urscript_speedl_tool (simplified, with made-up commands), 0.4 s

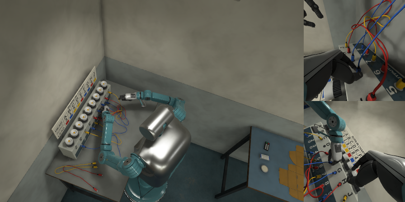R -51 1479 964, -69 70 18, -72 -63 -27, 13, tips 15 27 124, 16 66 126, 6 44 74. L -226 1577 896, -72 65 25, -32 1 -95, 4, tips 22 -34 124, 16 -60 126, 7 -45 62. Base. Camera 1726, 11 83 54, 99 -14 0

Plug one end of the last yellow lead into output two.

right: speedl(in_tool([0.000, 0.000, 0.000, 0.00, 0.00, 0.00]), a=5)
right: rq_move(221)
right: set_thumb([0.000, 0.000, 0.000])
right: set_index([0.000, 0.000, 0.000])
right: set_middle([0.000, 0.000, 0.000])
left: speedl(in_tool([-0.002, 0.001, -0.032, 0.00, 0.00, 0.00]), a=5)
left: rq_move(219)
left: set_thumb([-0.016, 0.014, 0.004])
left: set_index([-0.002, -0.018, -0.001])
left: set_middle([-0.002, 0.003, 0.022])
set_base([0.000, 0.000, 0.000])
